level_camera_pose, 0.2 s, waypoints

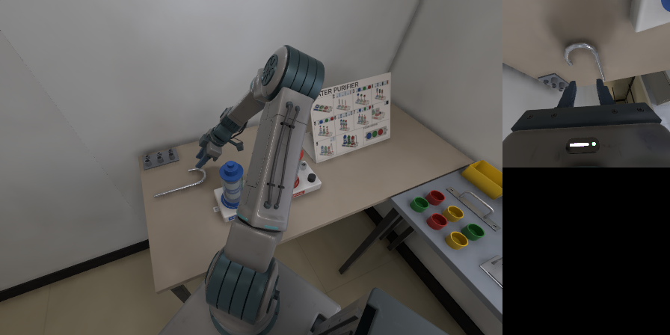R -196 648 598, -61 79 -8, 12 -1 -99, 38. Base. Head -52 49. Camera 1609, 0 75 66, 100 0 0
R451662400439579492512499401038 B500500500 E500500

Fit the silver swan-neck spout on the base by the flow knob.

R439668393436575485523499403038
